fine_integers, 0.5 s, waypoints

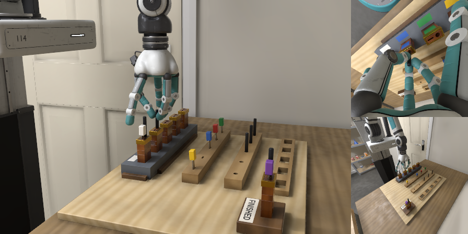R 423 101 133, 2 -3 -100, 99 15 2, 6, tips 0 -11 146, 99 -32 141, 6 9 146, -8 9 148, -89 -28 145. Base. Camera 853 -639 343, -44 86 -25, 89 46 -1
42270,10134,13319,20294,23533,-140,632,0,-1080,14648,9879,-3214,14058,628,886,14639,-765,900,14756,-8932,-2838,14474,0,0,0

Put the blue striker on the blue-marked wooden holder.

44208,11583,16406,20912,23037,-148,3312,0,-2467,14651,10797,-3533,13364,1471,2070,14631,-1486,1981,14630,-10624,-3490,13422,1,-3,0
